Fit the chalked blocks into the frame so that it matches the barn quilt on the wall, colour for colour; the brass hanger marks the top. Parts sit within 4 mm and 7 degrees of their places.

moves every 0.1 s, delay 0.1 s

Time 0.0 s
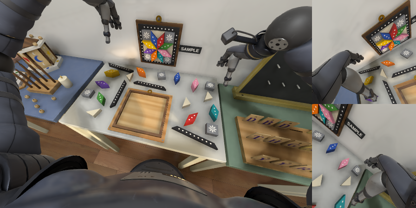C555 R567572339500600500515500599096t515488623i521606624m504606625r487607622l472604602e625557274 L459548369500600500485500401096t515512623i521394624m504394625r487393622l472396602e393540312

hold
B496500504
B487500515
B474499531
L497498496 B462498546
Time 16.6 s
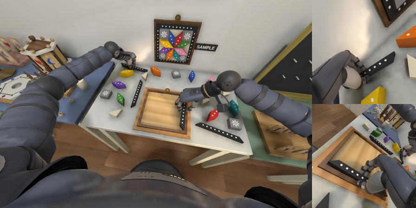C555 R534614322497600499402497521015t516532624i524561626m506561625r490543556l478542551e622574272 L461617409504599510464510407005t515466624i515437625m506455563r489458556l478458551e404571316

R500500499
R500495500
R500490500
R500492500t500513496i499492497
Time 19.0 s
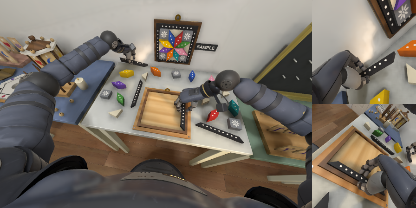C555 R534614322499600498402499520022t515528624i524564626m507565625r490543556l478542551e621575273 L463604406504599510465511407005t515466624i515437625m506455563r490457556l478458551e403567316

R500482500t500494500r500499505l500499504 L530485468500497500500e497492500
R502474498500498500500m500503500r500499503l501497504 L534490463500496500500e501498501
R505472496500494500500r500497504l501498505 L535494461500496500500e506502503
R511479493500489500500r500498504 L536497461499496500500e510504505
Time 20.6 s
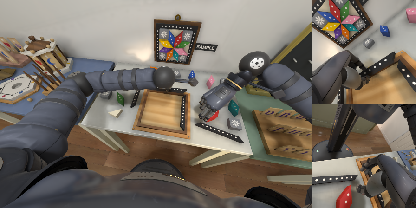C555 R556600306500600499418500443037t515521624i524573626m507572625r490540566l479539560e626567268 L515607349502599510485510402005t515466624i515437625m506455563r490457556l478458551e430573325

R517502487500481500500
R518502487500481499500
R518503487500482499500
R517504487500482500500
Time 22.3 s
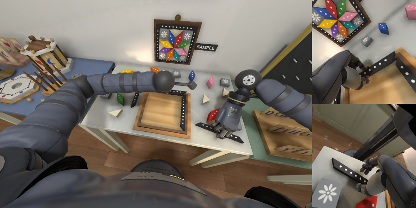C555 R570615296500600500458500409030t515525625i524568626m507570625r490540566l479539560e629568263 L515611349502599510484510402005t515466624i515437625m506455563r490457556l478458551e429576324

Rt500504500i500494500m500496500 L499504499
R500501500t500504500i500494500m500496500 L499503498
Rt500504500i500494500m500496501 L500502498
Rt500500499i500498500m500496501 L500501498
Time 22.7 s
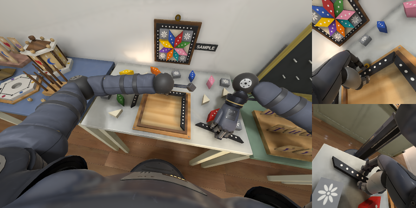C555 R570617296500600500458500409019t515529625i524562626m506565625r490540566l479539560e629569262 L515613349502599510483510402005t515466624i515437625m506455563r490457556l478458551e429577323

Rm500495500 L500503499
Rm500494499 L499504500
Rm500494499 L499503500
R500500500t500504500i499496499m500498499 L500501500
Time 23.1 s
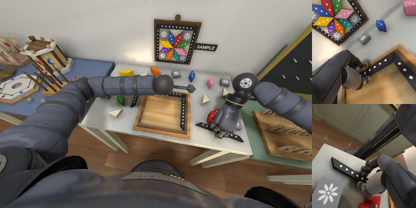C555 R570617296500600500458500409017t515528624i524560626m507560626r490540566l479539560e629569262 L515614348502600510483510402005t515466624i515437625m506455563r490457556l478458551e429577323

Rt501510498i499494498m499498498r500501498l500500498
Rt501515497i499492498m499496498r500500497 Li502512496
Rt501514496m499495498l501500497
Rm500494498r500500497
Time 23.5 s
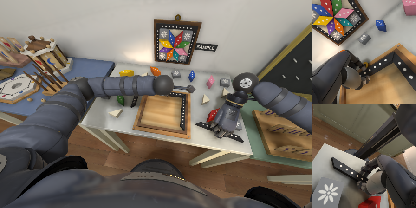C555 R570617296500600500458500409015t515529624i524559626m506560625r490540564l479539558e629569262 L515615349502599510483510402005t515466624i515437625m506455563r490457556l478458551e429578323

Ri498492497r500500497l501501497
hold
Rr500500497l500500498
Rl500500498
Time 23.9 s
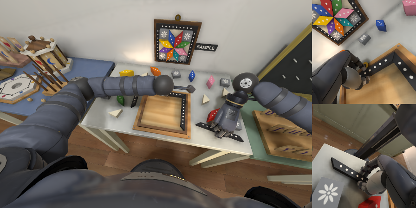C555 R570617296500600500458500409015t515529624i524558626m506559625r490540561l479540555e629569262 L515615349502599510483510402005t515466624i516437625m506455563r490457556l478458551e429578323

hold
R500499500i499493498r500501497l500501498 Lt501492498i501508498
R500496500 Lt500497499i500503499
R500491500 Lt500501500i500499500
R500487500r500501499l500501499 Lt500502500i500498500
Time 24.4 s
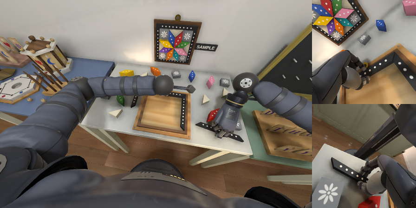C555 R570617296500600500458500409015t515529624i524559626m506559625r490541558l479540552e629569262 L515615349502599510483510402005t515467624i515437625m506455563r490457556l478458551e429578323

R500483500 Lt500503500i500497500
R499477500 Lt500504500i500496500
R496473500499499500500r499501499l500501499 L500498500t500514500i500487500m500501505r500502503l501502504
R486475501499498500500 L500491500t500522500i500480501m500502507r500501503l500501503
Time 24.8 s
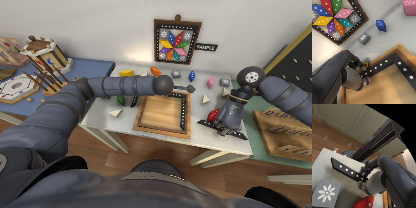C555 R570608296500600500458500409015t515529624i524559626m506559625r490541557l478541552e629566264 L515614349502599510483510402012t515471624i515433625m506455563r490457556l478458551e429578323

R474480502500497500500e489493524 L499483500t500521500i500482500m500501509r500502507l501502506
R463485503500496500500e485489531 L496473500499500500500m500500506r500500504
R458489504499496500500e480492535 L490468500i500496500m500499504r500500504l500500502
R455493504499496500500e474499537 L474472500498500501500r500500502l500500502
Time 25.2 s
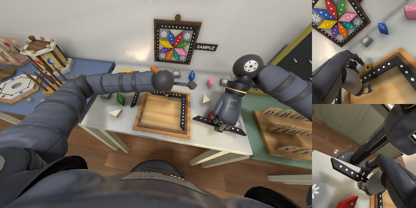C555 R560600297500600500462500408015t515530624i524559626m506559625r490542556l478542551e625563272 L514608349502600510483510402042t515492624i515414625m506457572r490459562l479461556e429575324

R453496504500496500500e470502537 L458482501r500500502
R451498504500495500500 L449489501498501500500m500500501l501501503
R450499504500495501500 L446493501r500500501e447490480
R450501504500495501500 L446496500498501500500r500501501
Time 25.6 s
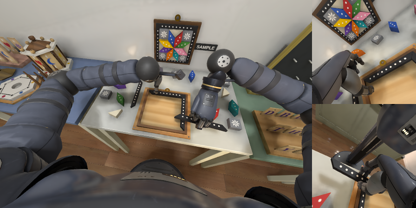C555 R538598299501600499469499405015t515530624i524558626m506559625r490542556l478542551e608564292 L496599349501600507482507402045t515494624i515412626m506456574r490459565l478461559e409569319

R451502504500495500500 L448496500
R450505504500495500500 L448498500498501501500r500501501
R451508504500495501500e455502523 L447499501
R459513503500496501500 L446501501
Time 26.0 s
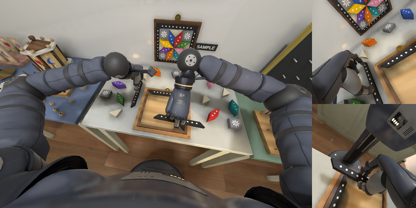C555 R520599300501600498475499403015t515530624i524558626m506559625r490542556l478542551e594566302 L477597349501600505481505402045t515494624i515412626m506456574r490460566l479461560e393566309

R470518503500497501500 L447502501498500500500
R484520501 L448503500
R496518500 L448504501498501501500
R501511500 L448506500
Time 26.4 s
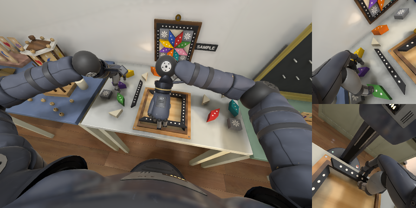C555 R506606302500600498480498402015t515530624i524558626m506559625r490542556l478542551e581569306 L454598350501600503481503402045t515494624i515412626m506456574r490460566l479461560e375561291

L451508501499500500500
L461515501499500500500
L473521501498500500500
L486522500
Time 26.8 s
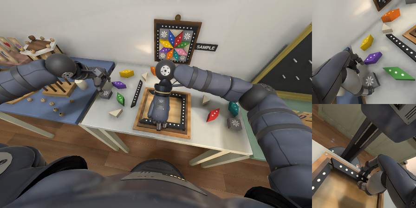C555 R506609302500600498480498402015t515530624i524558626m506559625r490542556l478542551e582570306 L433603350500600501480501402045t515494624i515412626m506456574r490460566l479461560e366554272

L496519500
L500511500
hold
hold
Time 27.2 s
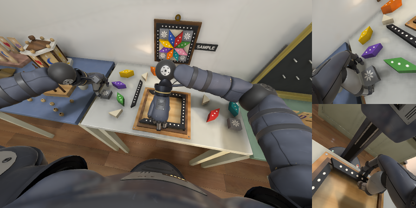C555 R506609302500600498479498402015t515530624i524558626m506559625r490542556l478542551e582570306 L430610350500600500480500402045t515494624i515412626m506456574r490460566l479461560e365554271

R500504500499500499500
R500507501t502513497i498492497m500495498r500501500
R500508501499500500500
R500506500
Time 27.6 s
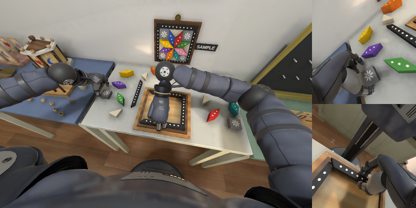C555 R506611302500600497479497402015t515529624i524558626m507559625r490543556l478542551e581572305 L430610350500600500480500402045t515494624i515412626m506456574r490460566l479461560e366554272

R501504500
R501502501
hold
R500501501
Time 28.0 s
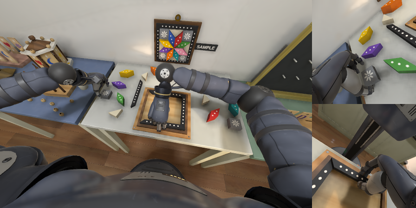C555 R506613302500600497479497402015t515529624i524558626m507559625r490543556l478542551e581572305 L430610350500600500480500402045t515494624i515412626m506456574r490460566l479461560e365554272

R500503500
R500505500
hold
hold
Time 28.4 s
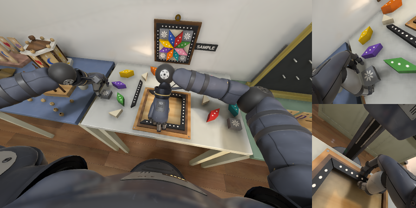C555 R506614302500600497479497402015t515529624i524558626m507559625r490543556l478542551e581573305 L430610350500600500480500402045t515494624i515412626m506456574r490460566l479461560e365554272

R500500500
hold
Rt502511497i499494498m499496498
Rt501504499i500498499m500499499
Rt500499500i500501500m500501500
Rt500498500i500502500m500502500
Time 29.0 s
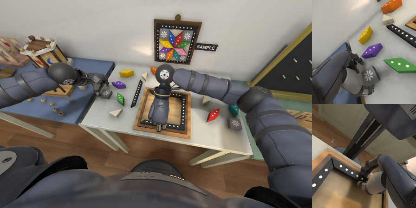C555 R506614302500600497479497402016t515529624i524559626m507560625r490543556l478542551e581573305 L430610350500600500480500402045t515494624i515412626m506456574r490460566l479461560e366554272

Rt500497500i500503500m500503500
Rt500496500i500504500m500504500
Rt500491500i500513500m500512500r500498503l501498503
Rt500494500i500511500m500510500r500498507l501497504
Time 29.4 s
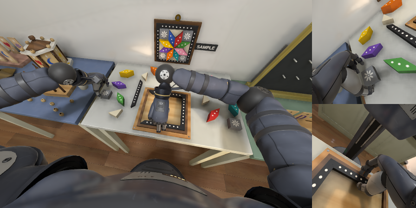C555 R506614302500600497479497402023t515525624i524563626m507564625r490543556l478542551e581573305 L430610350500600500480500402045t515494624i515412626m506456574r490460566l479461560e366554272

Rt500497500r500499505l500499504
Rr500500503l500499502
Rr500500502l500500502
hold
R500499500r500500502l501500502
R500491500r500500502
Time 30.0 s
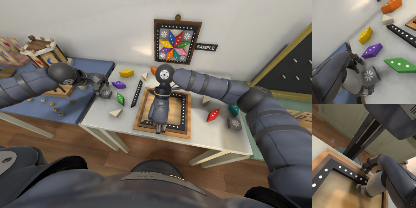C555 R506614302500600497479497402037t515521624i524573626m507573625r490541563l478540556e581573305 L430610350500600500480500402045t515494624i515412626m506456574r490460566l479461560e366554272

R500482500500501500500r500500502l500500502
R498472503500503500500r500500502l500500502e499483505
R495468508500507500500
R487473519500517500500r500499501
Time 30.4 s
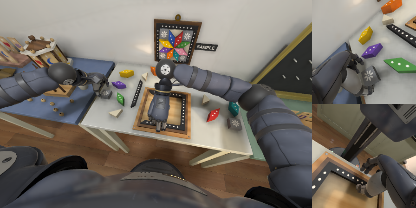C555 R506605303500600497476497403037t515521624i524573626m507573625r490541565l478540559e581567307 L430610350500600500480500402045t515494624i515412626m506456574r490460566l479461560e365554272

R480484530500526500500
R477491536501531500500
R476495537501532500500
R476497537501532500500e494493503
